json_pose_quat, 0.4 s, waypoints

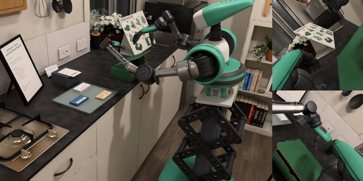R 475 -23 1107, 14 6 -99, 92 36 15, 96, tips 15 -12 123, 21 105 125, 4 107 125, -12 107 122, -28 105 102. L 656 -12 1007, 11 -45 -89, -20 86 -46, 41, tips 15 -19 124, 21 -75 125, 4 -75 126, -12 -75 122, -28 -78 109. Base. Camera -172 1481 1631, 37 -81 -46, -90 -44 6
{"right": {"position": [0.475, -0.023, 1.107], "rotation": [0.042, 0.561, 0.824, 0.065], "gripper": 0.096, "thumb": [0.015, -0.012, 0.123], "index": [0.021, 0.105, 0.125], "middle": [0.004, 0.107, 0.125], "ring": [-0.012, 0.107, 0.122], "little": [-0.028, 0.105, 0.102]}, "left": {"position": [0.656, -0.012, 1.007], "rotation": [0.029, -0.111, 0.965, -0.236], "gripper": 0.041, "thumb": [0.015, -0.019, 0.124], "index": [0.021, -0.075, 0.125], "middle": [0.004, -0.075, 0.126], "ring": [-0.012, -0.075, 0.122], "little": [-0.028, -0.078, 0.109]}, "base": [0.000, 0.000, 0.000]}

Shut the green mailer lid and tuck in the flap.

{"right": {"position": [0.473, 0.026, 1.105], "rotation": [0.039, 0.641, 0.765, 0.038], "index": [0.021, 0.106, 0.124], "middle": [0.004, 0.106, 0.125], "little": [-0.028, 0.104, 0.103]}, "left": {"rotation": [0.031, -0.112, 0.964, -0.237], "gripper": 0.040, "middle": [0.004, -0.075, 0.125], "ring": [-0.012, -0.076, 0.121], "little": [-0.028, -0.079, 0.109]}}
